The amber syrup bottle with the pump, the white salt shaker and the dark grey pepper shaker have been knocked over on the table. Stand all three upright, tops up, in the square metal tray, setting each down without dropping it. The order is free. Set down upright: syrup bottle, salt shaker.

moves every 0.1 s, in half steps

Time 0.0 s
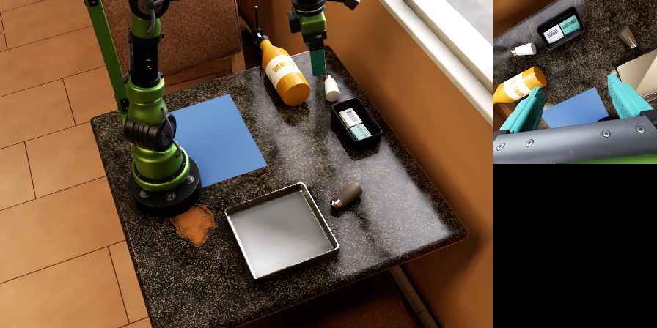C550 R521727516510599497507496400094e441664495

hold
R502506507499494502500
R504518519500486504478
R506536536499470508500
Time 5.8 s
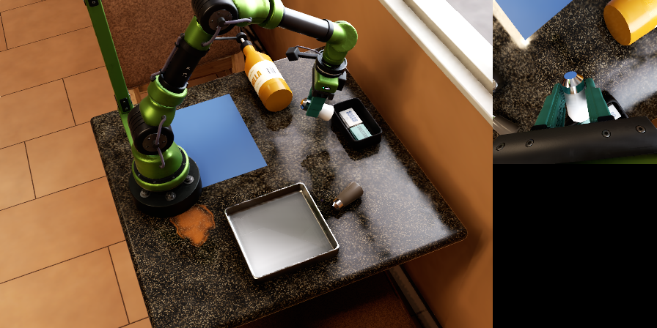C550 R519770517471596501504500600032e472676495

R471492408498448529500
R470492403494448528500
R472494399491448529500
R471494395487448529500
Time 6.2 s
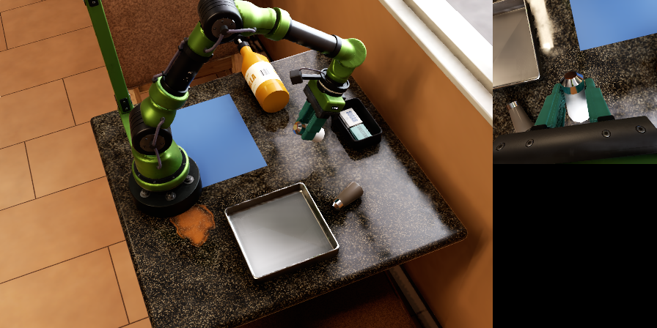C550 R512768496454587483465500594032e474677491

R473494391483450528500
R474494388481450527500
R475496386479450526500
R478498389476450525500
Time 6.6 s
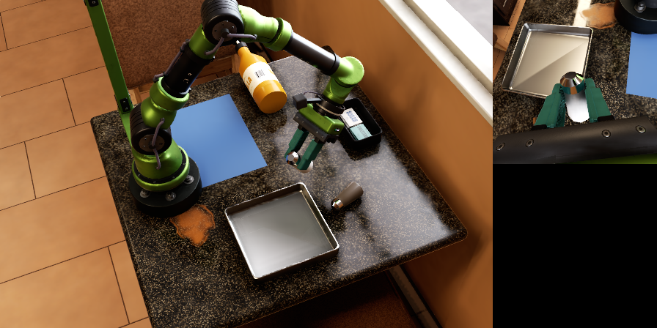C550 R506767472449573454433500574032e475677489

R482502390472450524500
R484506396469450520500
R488510401468450516500
R492514409467452513500
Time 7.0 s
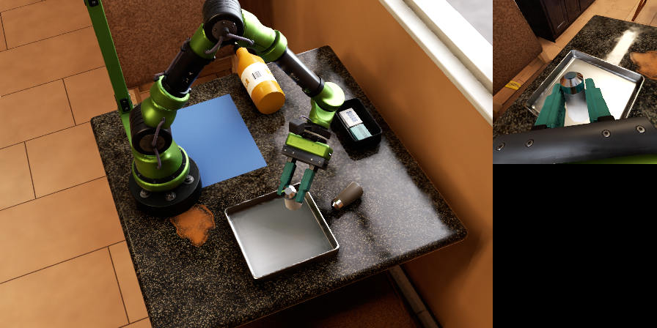C550 R502768449462552424411500545032e475677490

R495520417465454513500
R498526431469456510500e534530511
R501528447473462505500
R502522467480474501500
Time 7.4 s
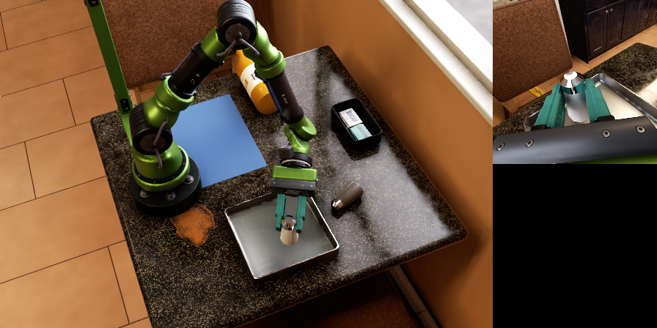C550 R501773433486530406401500515032e482683493

R502514484487484499500
R502508494494492500500
R501502498
hold
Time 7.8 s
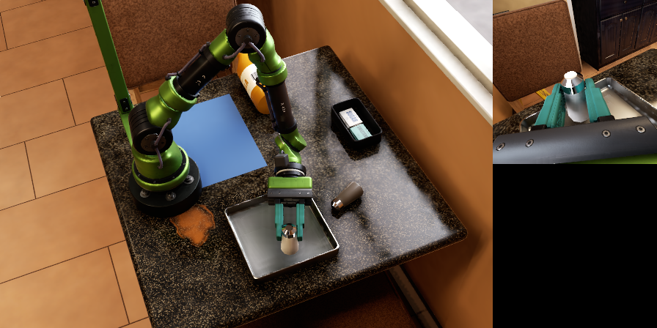C550 R501775431493524403400500507032e485687495

hold
R501510498
R501520498
R500522500
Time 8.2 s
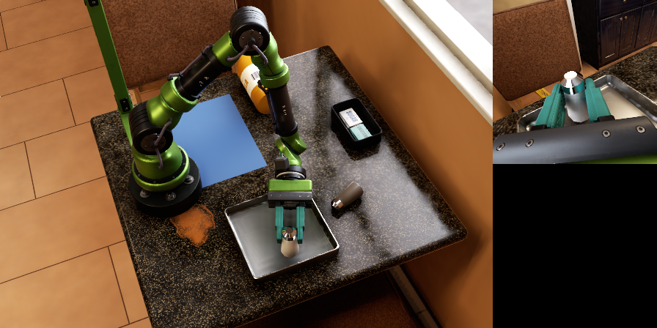C550 R501778430493524403400500507032e487689495

R500522500
R500518500
R500514500
R500512500
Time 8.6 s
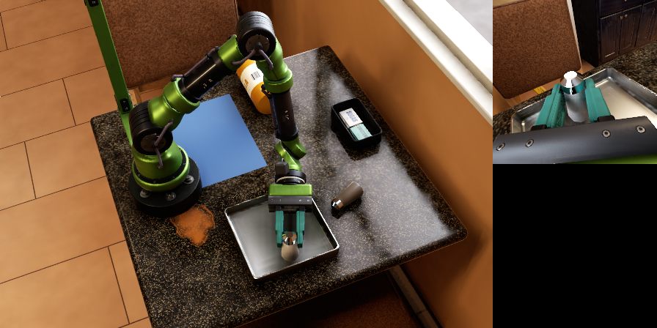C550 R501782430493524403400500508032e490692495

R500508500
R500508500502500501500
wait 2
R500508500504500501530
hold
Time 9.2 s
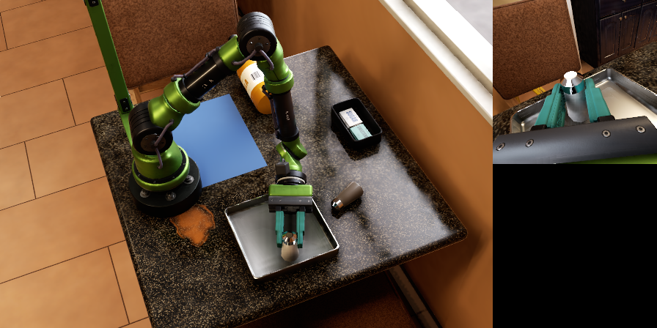C550 R501782430492523403400500508032e490693495

hold
hold
hold
R500502500
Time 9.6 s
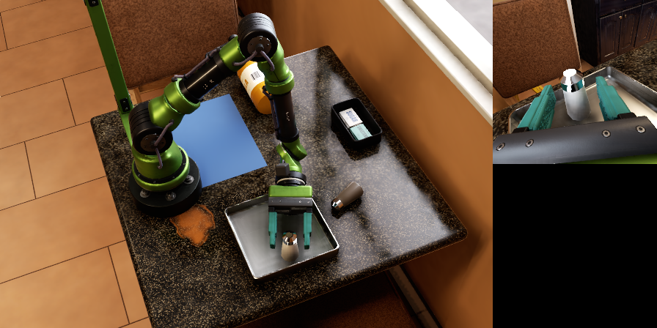C550 R501783430492524403400499508062e490693495

hold
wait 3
R501494513
R501484530503500499500
R502472552511502498500
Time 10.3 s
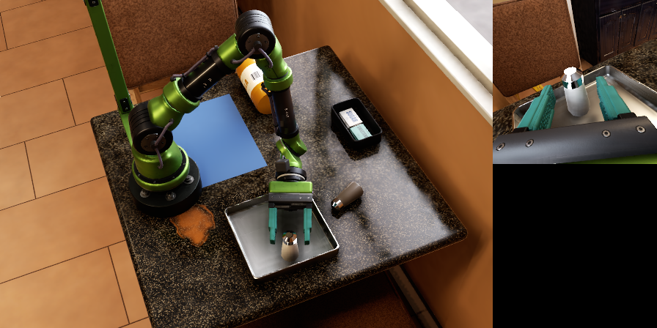C550 R501781434492525404400500508062e488691496

R502464567522506498500
R502466563537512497500
R501472549552516494510
R500482534557516492500
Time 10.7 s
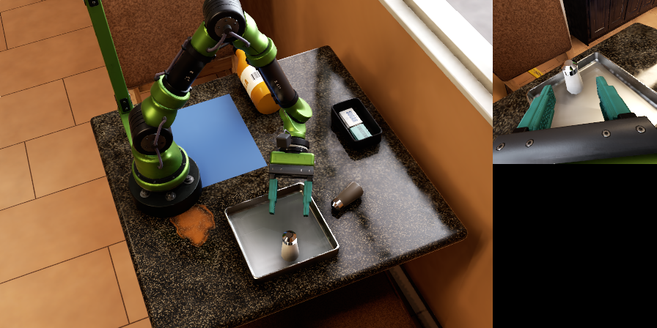C550 R502774447486551415401500516062e473676491

R502488522557516490500
R508492518556520487500
R514496520554522486500
R522498521553522484500
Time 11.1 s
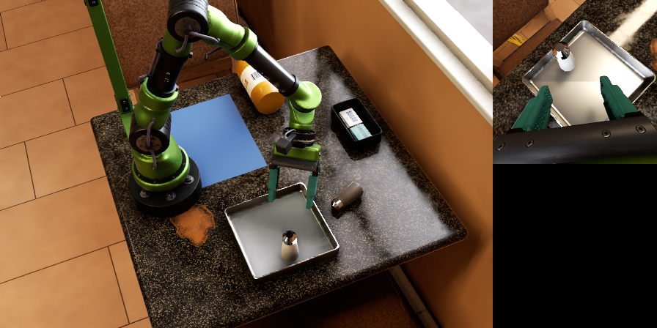C550 R503772452483583446404499529072e459668482

R526498521552524481500
R533502521551524479500
R537504520548526475500
R542506518547528473500
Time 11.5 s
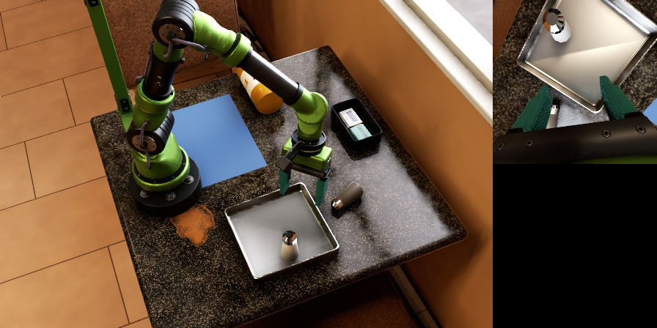C550 R510772456491598484412500547072e456667476

R547508518545528472500
R551514517544530469500
R554518514540530468500
R551520511535528470500
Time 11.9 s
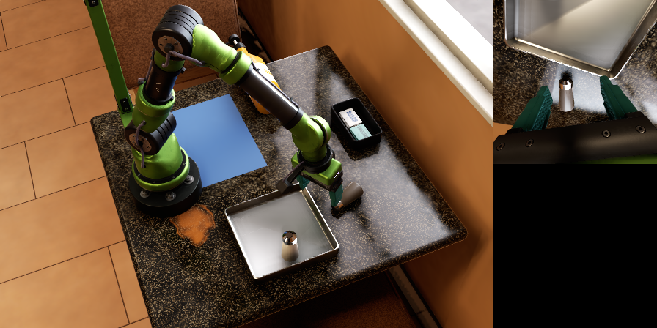C550 R522775460514598516424501565072e457669469

R546522509527526474500
R534518506518520481500e514510480
R520512503511512487500e512508492
R510506502507506494500
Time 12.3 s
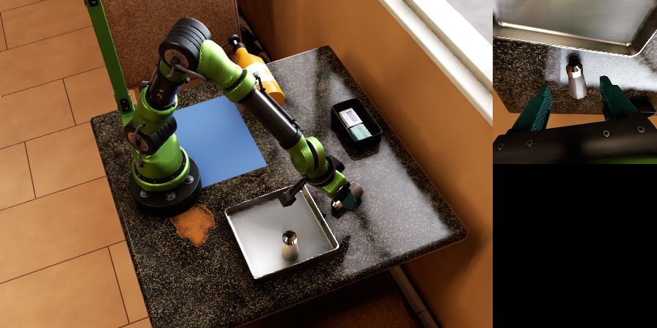C550 R529779461532591527435501576072e460671464

hold
hold
hold
R502520507
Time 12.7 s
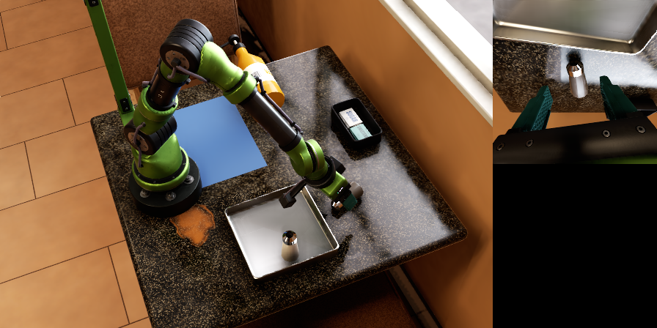C550 R530779461533590527435500576072e460671464

R506540513499502502500
R513550518
R517548517500500500480
R513536511
